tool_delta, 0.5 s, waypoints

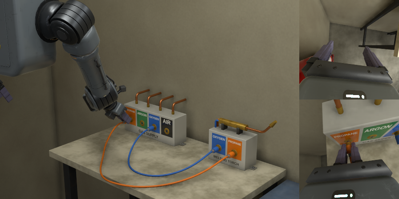R -117 766 2076, 48 72 51, 72 1 -69, 17. L -686 691 2196, 41 87 27, 67 -9 -74, 94. Base. Camera 1674, -1 31 95, 100 2 0

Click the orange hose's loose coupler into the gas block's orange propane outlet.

R514503505500501501484 L506500501500501500500 B501500500
